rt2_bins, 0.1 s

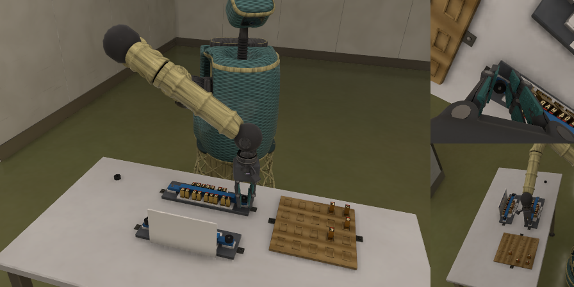R 618 -30 932, 1 1 -100, -1 -100 -1, 24. Base. Camera 1622 -179 1703, -87 4 -49, 3 100 2

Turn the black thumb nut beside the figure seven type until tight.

0 128 128 128 128 128 126 222 128 128 128
